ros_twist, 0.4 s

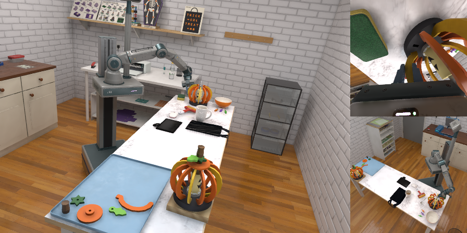R 233 627 81, 60 -16 -78, 57 77 29, 19. Base. Camera 2026 -599 738, -79 49 -38, 48 87 11

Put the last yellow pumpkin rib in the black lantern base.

twist: {linear: {x: 0.000, y: -0.001, z: -0.020}, angular: {x: 0.00, y: 0.00, z: 0.00}}
gripper: {position: 0.000}
cmd_vel: {linear: {x: 0.000, y: 0.000}, angular: {z: 0.000}}
